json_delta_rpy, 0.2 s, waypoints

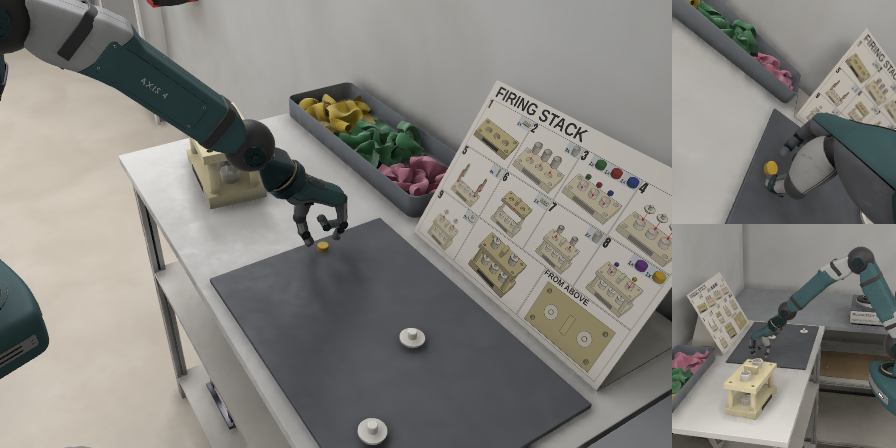R 552 -268 37, 1 0 -100, 86 -50 1, 19, tips 15 23 124, 15 71 125, 6 43 74. Base. Camera -92 -845 688, 62 52 -59, 65 -76 0

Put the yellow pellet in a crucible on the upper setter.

{"arm": {"position": {"x": 0.0, "y": 0.1, "z": -11.1}, "rotation": {"roll": 0.3, "pitch": 0.1, "yaw": 0.0}, "thumb": {"thumb_x": -0.1, "thumb_y": 0.0, "thumb_z": 0.0}, "index": {"index_x": 0.2, "index_y": 0.1, "index_z": 0.1}, "middle": {"middle_x": -0.1, "middle_y": 0.2, "middle_z": 0.3}}, "base": {"forward": 0.2, "left": 0.0, "turn_left": 0.0}}
